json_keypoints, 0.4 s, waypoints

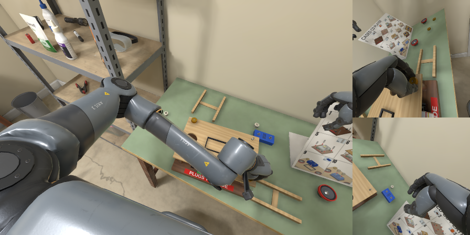R 536 -304 1107, -1 -1 -100, 97 26 -1, 30, tips 17 24 123, 26 70 124, 6 70 125, -13 40 67. L 362 -161 928, 0 1 -100, -49 87 1, 15, tips 18 -31 124, 25 -65 124, 6 -60 123, -13 -40 59. Base. Camera 120 27 1493, 57 20 -80, 34 -94 0
{"right": {"points": [536.9, -302.1, 1226.8, 511.7, -310.1, 1107.2, 559.7, -297.2, 1106.5], "thumb": [16.6, 23.5, 123.4], "index": [25.6, 69.7, 124.4], "middle": [5.6, 69.9, 124.8], "ring": [-13.1, 39.9, 66.5]}, "left": {"points": [361.8, -162.2, 1048.1, 353.5, -145.8, 928.2, 370.8, -176.5, 928.0], "thumb": [18.1, -30.5, 123.5], "index": [25.1, -64.5, 124.5], "middle": [5.6, -60.0, 122.6], "ring": [-13.3, -40.2, 59.4]}, "base": [0.0, 0.0, 0.000]}

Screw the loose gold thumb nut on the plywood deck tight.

{"right": {"points": [537.2, -303.5, 1226.4, 511.8, -311.4, 1106.7, 560.1, -298.4, 1106.0], "thumb": [17.0, 23.6, 123.5], "index": [25.9, 68.9, 124.4], "middle": [5.6, 69.8, 124.8], "ring": [-13.2, 40.0, 66.4]}, "left": {"points": [363.0, -163.3, 1045.9, 364.0, -152.9, 926.0, 361.2, -172.7, 925.9], "thumb": [19.7, -56.0, 114.0], "index": [24.1, -52.1, 121.0], "middle": [5.6, -55.0, 120.6], "ring": [-13.3, -41.2, 57.4]}, "base": [0.0, 0.0, -0.001]}
